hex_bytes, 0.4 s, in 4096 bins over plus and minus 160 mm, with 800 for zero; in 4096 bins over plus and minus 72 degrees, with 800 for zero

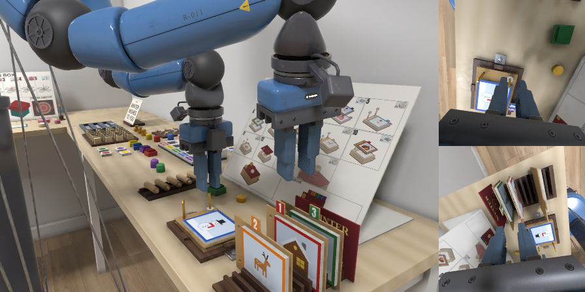R 103 145 423, 5 98 19, -93 11 -34, 24. L -27 239 606, 1 100 0, 84 0 55, 19. Base. Camera 317, 0 26 97, 100 2 0

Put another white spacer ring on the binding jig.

800800800800800800BF9C9D99D77981280F706CCC800800800
